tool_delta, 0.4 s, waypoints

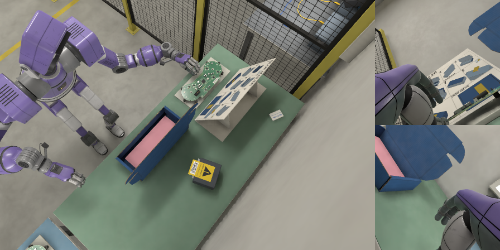R -483 1222 180, 21 94 -27, 94 -27 -22, 60, tips 15 9 124, 21 84 125, 4 84 125, -13 85 121. L 65 1297 788, 68 45 -58, -34 90 29, 26, tips 15 -25 124, 21 -65 125, 4 -66 125, -13 -68 122. Base. Camera 1349, 2 94 34, 100 -2 0

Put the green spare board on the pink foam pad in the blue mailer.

R500500500500500500501i500500500m500501500r500500500 L500506512506500500499t500498500i500499500m500499500r500500500 B500500500
